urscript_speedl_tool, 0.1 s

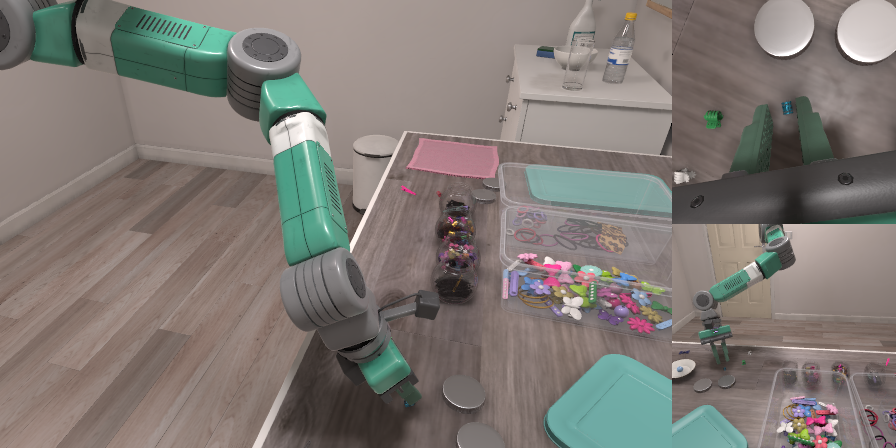R 91 517 440, 47 87 17, 34 0 -94, 22. Camera 559, 0 52 86, 100 0 0

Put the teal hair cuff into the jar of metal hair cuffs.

speedl(in_tool([-0.001, 0.001, 0.030, 0.00, 0.00, 0.00]), a=5)
rq_move(204)
